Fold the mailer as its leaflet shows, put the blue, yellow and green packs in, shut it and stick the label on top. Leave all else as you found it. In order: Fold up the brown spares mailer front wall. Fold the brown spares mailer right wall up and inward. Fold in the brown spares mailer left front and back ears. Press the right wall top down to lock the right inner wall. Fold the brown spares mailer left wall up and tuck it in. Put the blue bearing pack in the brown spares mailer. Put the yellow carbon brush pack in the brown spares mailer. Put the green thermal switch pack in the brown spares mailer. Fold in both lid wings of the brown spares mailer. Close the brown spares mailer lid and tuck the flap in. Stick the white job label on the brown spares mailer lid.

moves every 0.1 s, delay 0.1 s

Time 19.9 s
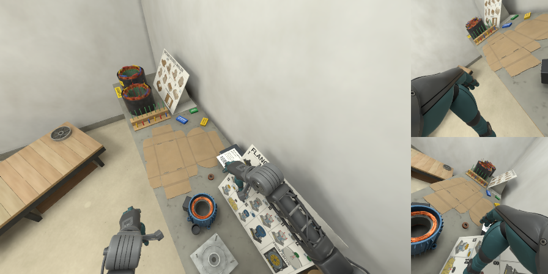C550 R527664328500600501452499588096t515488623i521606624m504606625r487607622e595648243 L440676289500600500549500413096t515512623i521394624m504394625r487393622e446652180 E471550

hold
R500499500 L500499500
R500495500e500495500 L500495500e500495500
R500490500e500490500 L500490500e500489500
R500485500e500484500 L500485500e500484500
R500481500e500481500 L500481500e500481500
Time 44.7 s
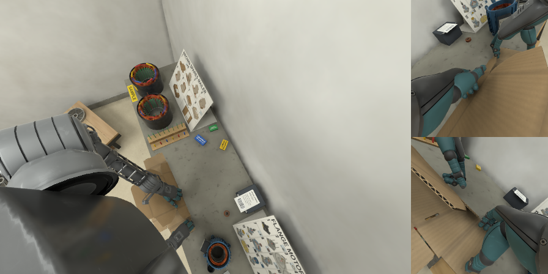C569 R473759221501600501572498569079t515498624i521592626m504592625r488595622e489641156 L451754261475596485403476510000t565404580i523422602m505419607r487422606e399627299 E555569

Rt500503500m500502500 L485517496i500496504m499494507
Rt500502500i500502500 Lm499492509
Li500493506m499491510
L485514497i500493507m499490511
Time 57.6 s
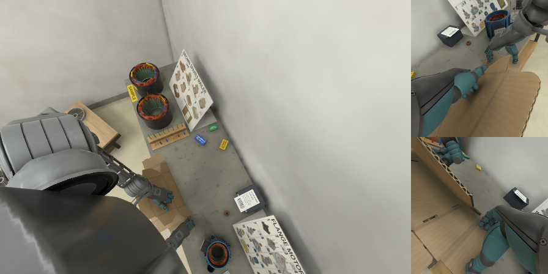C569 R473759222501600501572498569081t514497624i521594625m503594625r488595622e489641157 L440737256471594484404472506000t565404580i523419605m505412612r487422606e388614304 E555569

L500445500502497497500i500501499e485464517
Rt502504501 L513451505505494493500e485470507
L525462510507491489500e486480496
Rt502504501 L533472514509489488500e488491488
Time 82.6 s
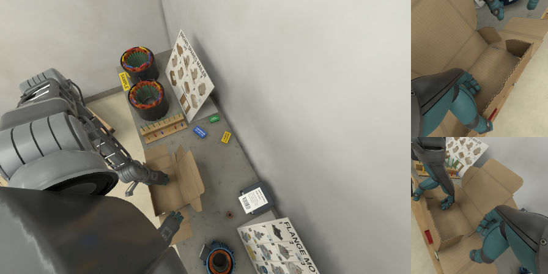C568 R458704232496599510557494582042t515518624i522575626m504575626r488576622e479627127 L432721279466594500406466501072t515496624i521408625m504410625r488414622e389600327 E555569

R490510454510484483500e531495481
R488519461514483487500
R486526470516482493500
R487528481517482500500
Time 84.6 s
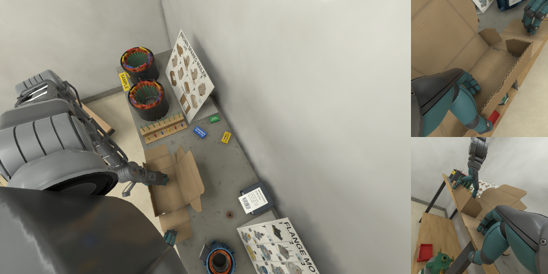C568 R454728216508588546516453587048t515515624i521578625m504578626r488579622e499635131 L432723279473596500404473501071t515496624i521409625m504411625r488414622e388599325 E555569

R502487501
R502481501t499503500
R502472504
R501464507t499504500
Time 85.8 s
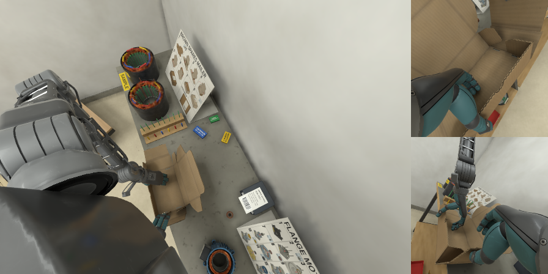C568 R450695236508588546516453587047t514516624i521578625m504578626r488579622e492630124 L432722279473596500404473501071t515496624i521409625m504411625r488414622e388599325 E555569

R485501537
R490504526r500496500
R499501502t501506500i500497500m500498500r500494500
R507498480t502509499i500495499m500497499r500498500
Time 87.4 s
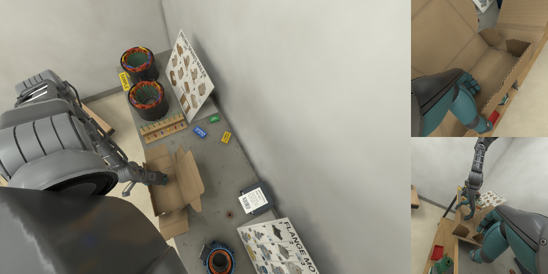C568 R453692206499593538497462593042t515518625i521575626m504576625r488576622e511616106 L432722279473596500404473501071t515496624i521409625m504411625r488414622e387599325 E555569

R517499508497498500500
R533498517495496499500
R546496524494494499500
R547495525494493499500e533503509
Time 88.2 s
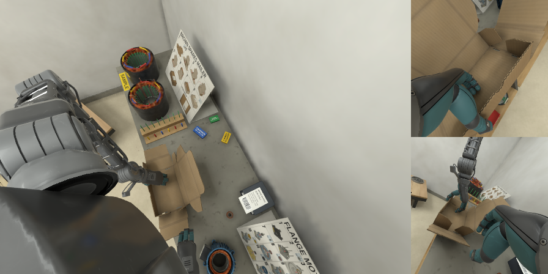C568 R479690219497597526485474595042t515519625i521575626m504576625r488576622e530617112 L432722279473596500404473501071t515496624i521408625m504411625r488414622e387599325 E555569

R546497528494494500500
R542499531495495500500
R527502536
R511503538
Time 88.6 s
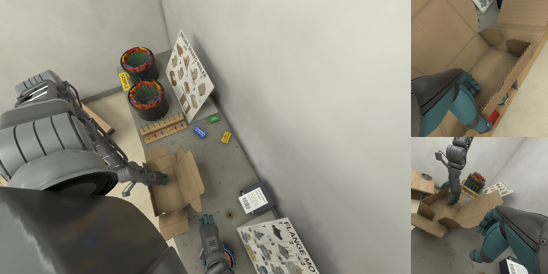C568 R498689231496598517476482596042t515519625i521575626m504576625r488576622e549617124 L432723279473596500404473501071t515496624i521408625m504411625r488414622e387600325 E555569

R492503530
R482502517
R476501503e488513507
R475500494
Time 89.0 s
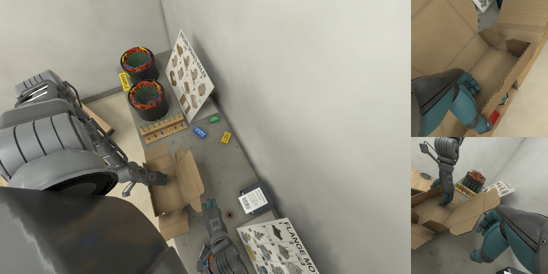C568 R498690243495599516476483595042t515519625i521575626m504576625r488576622e550624135 L432723279473596500404473501071t515496624i521409625m504411625r488414622e387600325 E555569

R476500490
R475500489
R475500490
R475500490
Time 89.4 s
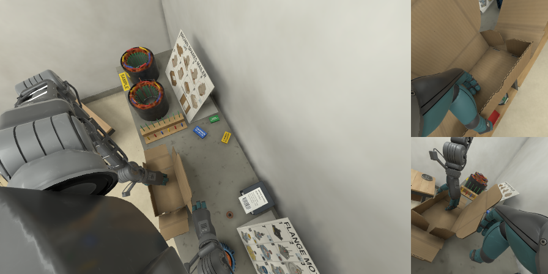C568 R488690240495599516476483596042t515519625i520575626m504576625r488576622e544627134 L432722279473596500404473501071t515496624i521409625m504411625r488414622e387599325 E555569

R478501491
R483500492i501500500
R492500493
R501500490
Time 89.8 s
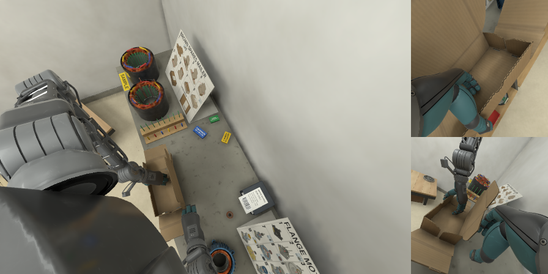C568 R479690237495599516476483596042t515519625i521576626m504576625r488576622e538629132 L432722279473596500404473501071t515496624i521409625m504411625r488414622e388599325 E555569

R509501479
R510501467
R498502461503502500500e495478467
R482504462506504501500
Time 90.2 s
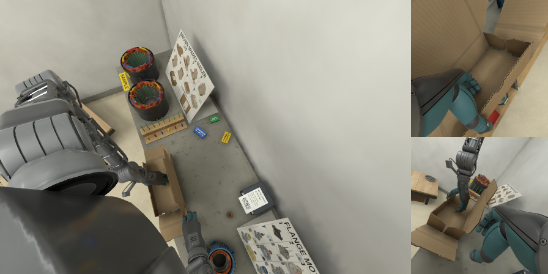C568 R482690230495599516476483596042t515519625i521576626m504576625r488576622e539624125 L432722279473596500404473501071t515496624i521409625m504411625r488414622e387599325 E555569

R472506463507505501500
R471506464507504501500
R474505468506504501500
R479504474505503501500
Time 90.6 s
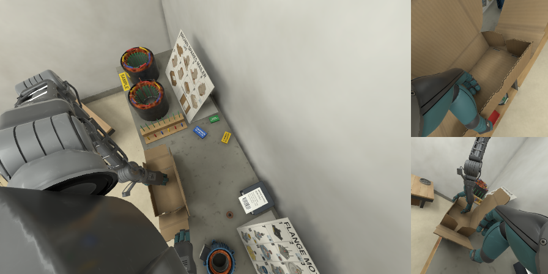C568 R472692215495597526482474595042t515519625i521576626m504576625r488576622e527617111 L432723279473596500404473501071t515496624i521409625m504411625r488414622e388599325 E555569

R488502485
hold
hold
R500500499
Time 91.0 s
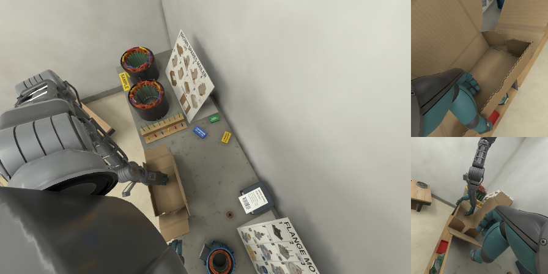C568 R466692209495595530485469594042t515519625i521576626m504576625r488576622e520613105 L432722279473596500404473501071t515496624i521409625m504411625r488414622e388599325 E555569

hold
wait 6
R512497510498499499500e514505507
R525494521495497499500
R537492532493495498500
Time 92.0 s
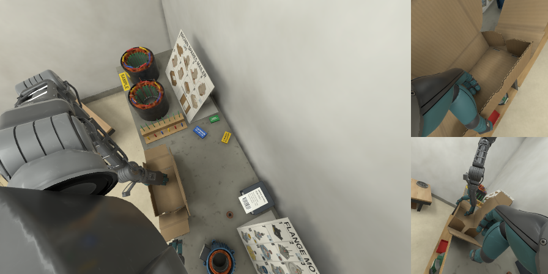C568 R468692210495596529484471594042t515519625i521576626m504576625r488576622e522613106 L432722279473596500404473501071t515496624i520408624m504410625r488414622e388599325 E555569

R538491534492494499500
R539493537493495499500
R535497538494497500500
R520501540
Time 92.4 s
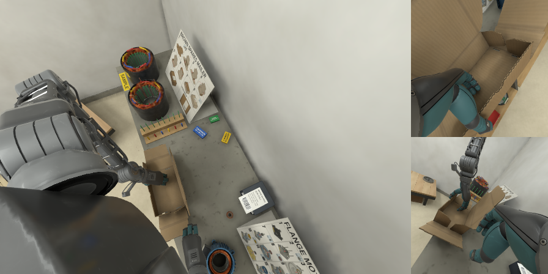C568 R484689223496598519477480595042t515519625i521576626m504576625r488576622e538619118 L432722279474596500404474501071t515496624i521409625m504411625r488414622e387599325 E555569

R504502540e508522538
R487502527500500500500
R480501511
R476501498
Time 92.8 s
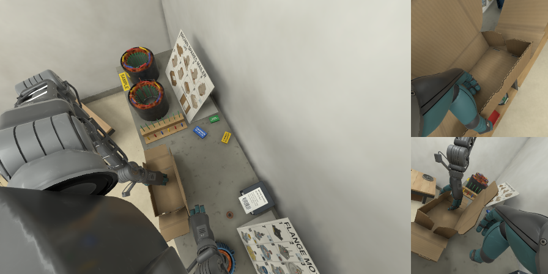C568 R487689238496599516476483595042t515519625i521576626m504576625r488576622e543626132 L432722279473596500404473501071t515496624i521409625m504411625r488414622e387599325 E555569

R479500494
R482500493
R487500493
R498500494i499500500
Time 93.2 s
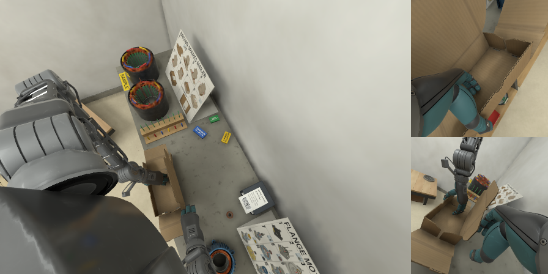C568 R479689237496599517476483596042t515519625i521575626m504576625r488576622e537629132 L432722279473596500404473501071t515496624i521409625m504411625r488414622e387599325 E555569

R509500493
R515500481
R512501468
R498503461502502501500
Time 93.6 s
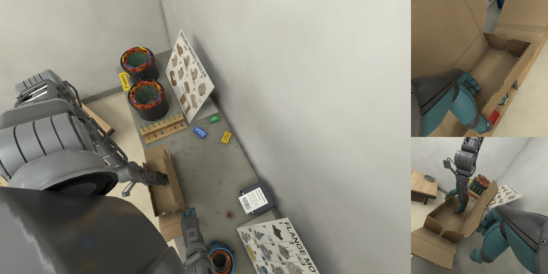C568 R481689234496599517476483595042t515519625i520576626m504576625r488576622e538627128 L432722279473596500404473501071t515496624i521408625m504411625r488414622e387599325 E555569

R482505462505504501500
R471505463507504501500i501500500
R471505464507504501500e466482468
R475505468506504501500e470483474
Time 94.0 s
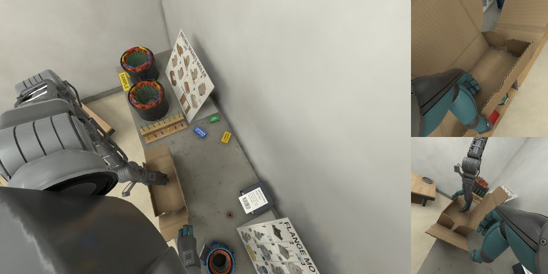C568 R475691219495597523480477595042t515519625i521576626m504576625r488576622e530618114 L432722279473596500404473501071t515496624i521409625m504411625r488414622e387599325 E555569

R479504474505503501500e475486480
R487502484
R496501493502501500500
R501500500
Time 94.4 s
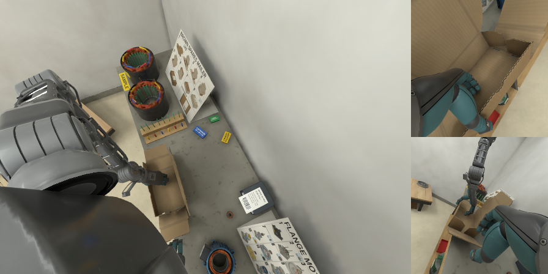C568 R466692208495595529484470594042t515519625i521575626m504576625r488576622e520613105 L432722279473596500404473501071t515496624i521409625m504411625r488414622e388599325 E555569

R500500500500500500500
hold
hold
R492511492501501500500
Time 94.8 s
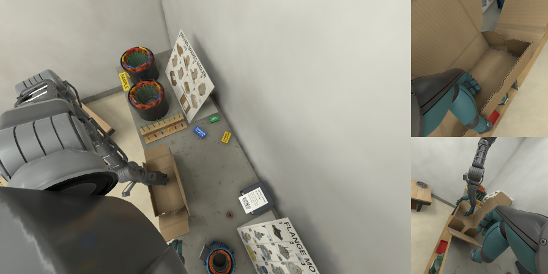C568 R467692209495595530485469594042t515519625i521575626m504576625r488576622e520613105 L432722279473596500404473501071t515496624i521409625m504411625r488414622e387599325 E555569

R484522485
R476529480502502500500e485508504
R478532481502503500500
R482538487
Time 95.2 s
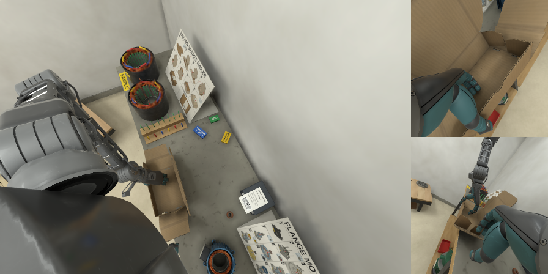C568 R461699204495595532486468594042t515519625i521576626m504576625r488576622e515614105 L432722279473596500404473501071t515496624i521408625m504411625r488414622e388599325 E555569

R488539496501500501500
R495523515501497501500
R499502529500495500500
R501490533498494500500
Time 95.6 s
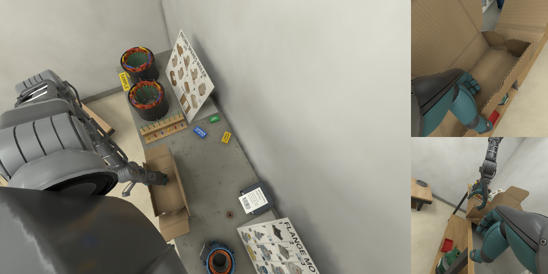C568 R456713203495594534486466593042t515519625i521576626m504576625r488576622e513622112 L432722279473596500404473501071t515496624i521409625m504411625r488414622e387599325 E555569

R502488528497494500500
R504487527498494500500e497505506
R503487530498493499500e518515518
R502488533497493499500e532522531
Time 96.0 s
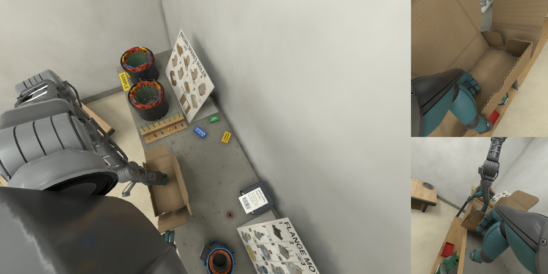C568 R457709216492595531479468592042t515519625i521576626m504575625r488576622e508624114 L432722279473596500404473501071t515496624i521408624m504410625r488414622e388599325 E555569

R499490534496494499500
R497491534496495499500
R493493536496496500500
R491497534497497500500
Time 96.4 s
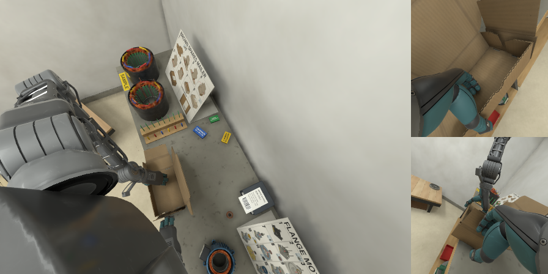C568 R457704230492596526470472591042t515519625i521576626m504575625r488576622e519632127 L432722279474596500404474501071t515496624i521409625m504411625r488414622e387599325 E555569

R489503530
R490511524498500500500
R492518520496500499500
R494521514492500497500m500502501
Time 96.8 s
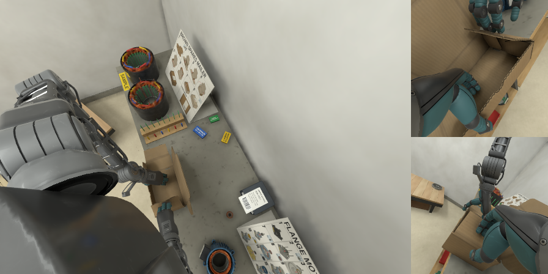C568 R453705242492597523468476591039t515519625i521572625m504574625r488576622e519639141 L432722279473596500404473501071t515496624i521409625m504411625r488414622e387599325 E555569

R496519509489500496500i500505501
R498513503491500497500m500502501e500505519
R500507499m500503501e502502509
Ri500499500m500503501e502500502
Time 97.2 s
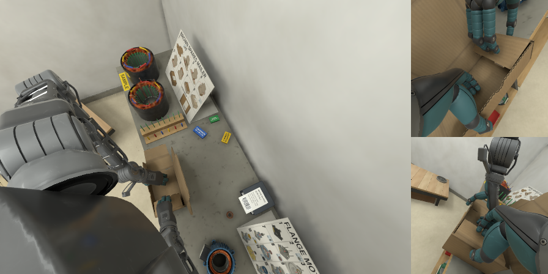C568 R452712247495599512467487593042t515519625i521576626m504574625r488576622e518642151 L432722279473596500404473501071t515496624i521408625m504411625r488414622e387599325 E555569

hold
R501503498
R501504498497501499500
R501506498494501498500
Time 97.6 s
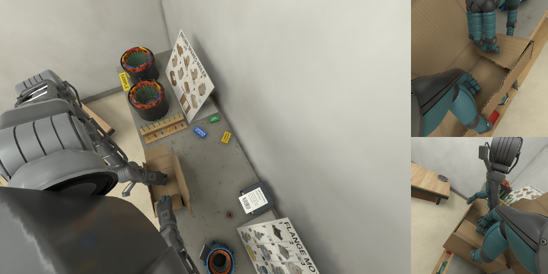C568 R452712247496599511467488593042t515519625i521576626m504576625r488576622e518642152 L432722279473596500404473501071t515496624i521409625m504411625r488414622e387599325 E555569

R501507498492501497500
R501508498491500497500
R501508497491500497500
R501507497492500497500
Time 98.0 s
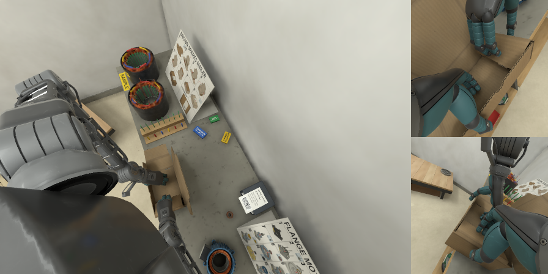C568 R452714247499600501467499594042t515519625i521575626m504577625r488576622e517643155 L432722279473596500404473501071t515496624i521408625m504411625r488414622e387599325 E555569

R501506496494501498500i500500499m500500501
Rm500499501
hold
hold
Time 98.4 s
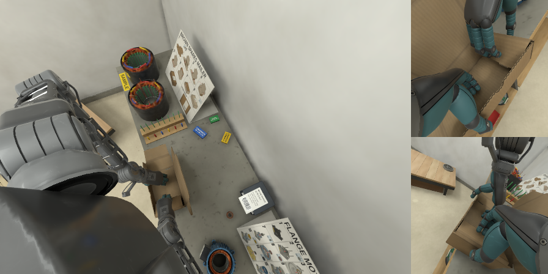C568 R452714247501600496467504594042t515519625i521575625m504577625r488576622e516644158 L432722279473596500404473501071t515496624i521408625m504411625r488414622e387600325 E555569

L493502500
Rm500499501 L492494500t500502500i500498501m500497500r500496500
L493483500t500506500i500497501m500494500r500491500
Rm500498501 L496472502t500509500i500494500m500492500r500488500
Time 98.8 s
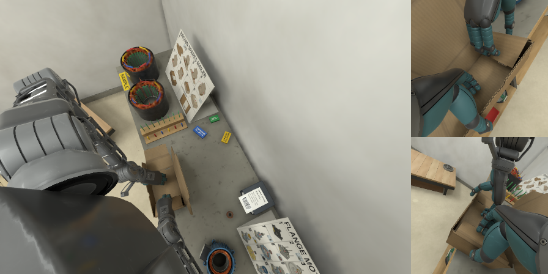C568 R452714247501600496467504594042t515519625i521575625m504577625r488576622e516643158 L430721279471596501404471500074t515497624i521407625m504409625r488412622e387598326 E555569

L496467513
Rm500497501 L496468526500500501500
L496475542500500502500
L496482552499500503500t500494500i500507500m500506500r500505500
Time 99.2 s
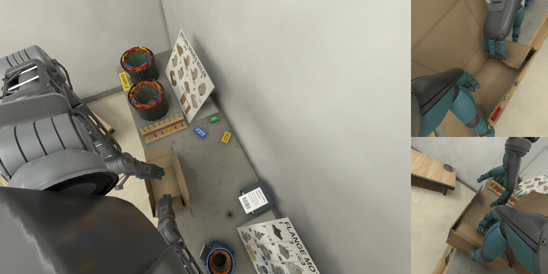C568 R452714247501600496467504594042t515519625i521575625m504576626r488576622e516643158 L429708286469595501405469500088t515505624i521402625m504402625r488402622e388586332 E555569

Rm500498500 L496487557499499502500t500488500i500513500m500512500r500511500
L498490558499498502500t500488500i500512500m500512500r500511500
Rm500497500 L502497558497496502500t500489500i500512500m500512500r500511500
L508502555496496501500t500489500i500511500m500512500r500511500
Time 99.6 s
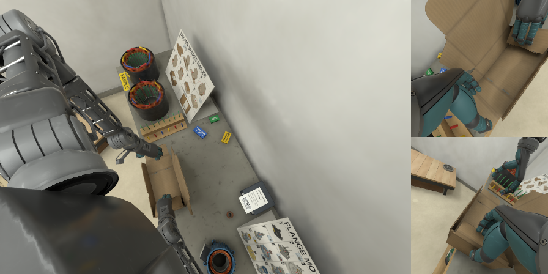C568 R452714247501600496467504594042t515519625i521575625m504576626r488576622e516643158 L428702309466594499406466499064t516493624i521414625m504414625r488413622e392570339 E555569

Rm500497500 L513503539497499501500t499490500i500505500m500505500r500510500
L517502522498503501500t500497500i500505500m500505500r500505500
L519502511499506501500t500497500r500503500
L519502510499507502500i500502500m500501500
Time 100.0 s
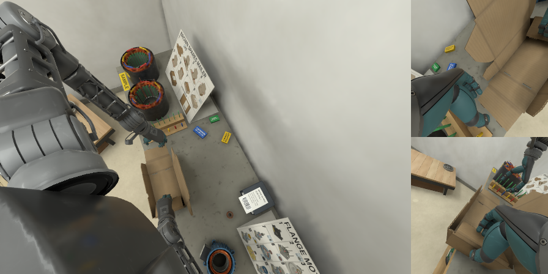C568 R452714247501600496467504594041t515519625i521575625m504575625r488576622e516643158 L434703324465594495406465501046t515484625i521423625m504423625r488423622e393567340 E555569

Rm501499500 L518502510499507502500t501489498i500506499m500503499
L523502510498508502500t500496500i500503500m500502500
L531502511498512502500t500501500i500499500m500501500
L538502511498515502500m500499501e497535491
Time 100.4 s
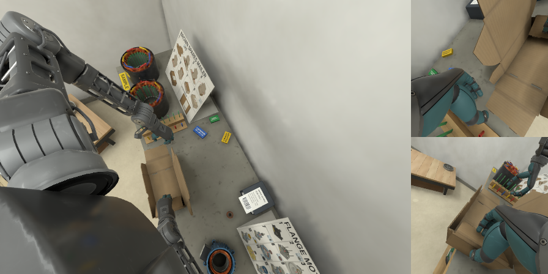C568 R452715247502600496467505594041t515519625i521575625m504575625r488576622e516643158 L442703329462592498408462511036t516478624i521428625m504426625r488424622e393572339 E555569

L543502512498518503500m500499500
Rm500500501 L548503513497521504500
L553503506495523504500
L548504492493523506500
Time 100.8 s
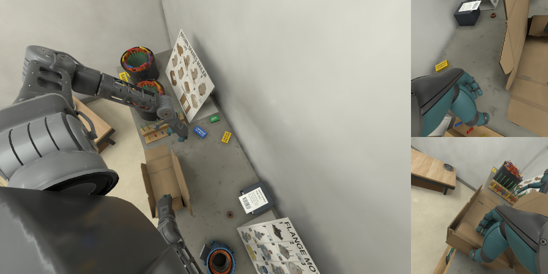C568 R452714247502600496467505594041t515519625i521575625m504574625r488576622e516643158 L461704334458591505416459536041t515481624i521425625m504425625r488424622e394589335 E555569

L537506474490522508500
Rm500501501 L529506462488521509500
L522507452486520509500
L518508448485518509500
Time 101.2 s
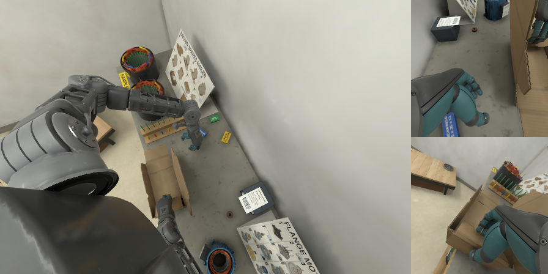C568 R452714247502600496467505594041t515519625i521575625m504575625r488576622e516643158 L475706323450586506437459565042t515481624i521425625m504425625r488424622e407610331 E555569

L512510445485516509500
R501504497499500500500 L506512444485513508500
Rm499501500 L500513443485511507500
L496514442485509507500
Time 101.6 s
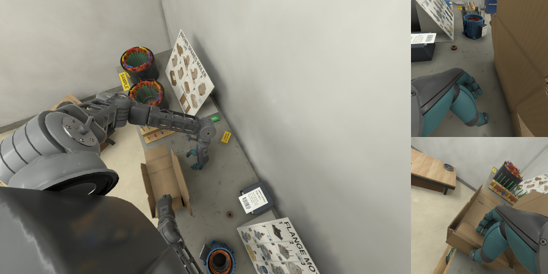C568 R452715247502600496467505594041t515519625i521575625m504575625r488576622e516643158 L478711300440580500457468585042t515481624i521425625m504425625r488424622e421623325 E555569

L496513447487508506500
Rm500501501 L497511456489507505500
L498506471493504503500
L499503487497502501500
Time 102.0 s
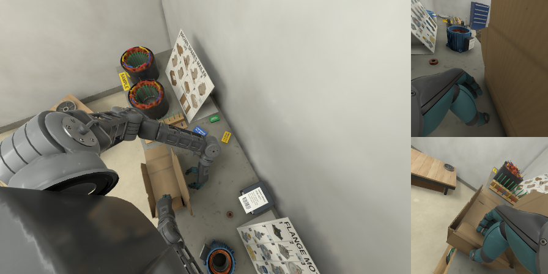C568 R452715247502600495467505594042t515519625i521575625m504576625r488576622e516643159 L476715280433574493470481593042t515481624i521425625m504425625r488424622e428631316 E555569

L499501498499500500500
hold
R502503497 L500500500
Rm500499501 L496500497
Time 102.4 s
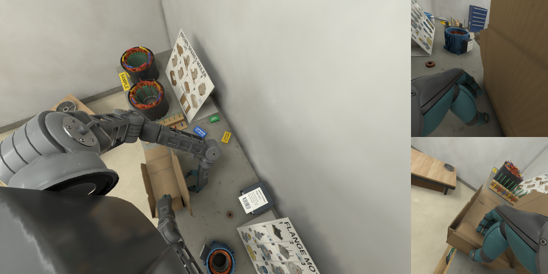C568 R452715247501600495467505594042t515519625i521575625m504576625r488576622e516643158 L476716278433573492470483594042t515481624i521425625m504425625r488424622e429632314 E555569

L490500494
Rm500499500 L486501493
Rm500499500 L487500493
L490500495
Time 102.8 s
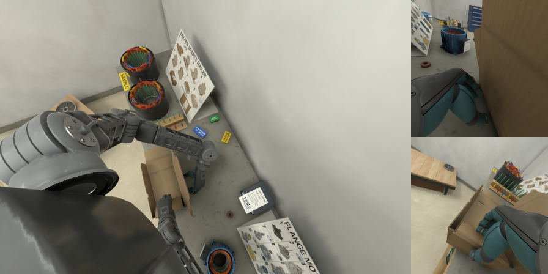C568 R452715247501600495467505594042t515519625i521575625m504576626r488576622e517643158 L472716276433574492470482594042t515481624i521425625m504425625r488424622e427631314 E555569

Rm500499500 L492500496
L494500497
L494500497
Rm500498500 L494500498
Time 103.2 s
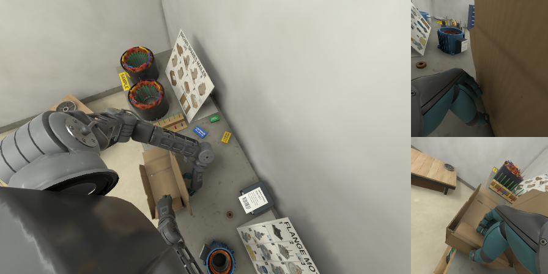C568 R452715246501600495467505594043t515518625i521575625m504576625r488576622e516643158 L469716275433574492470482594041t515481624i521425625m504425625r488424622e423631315 E555569

hold
Li501498501
hold
Rt499501499i500502500m500500499r500502500
R500501499499503500500t499500499m500501499r500503500
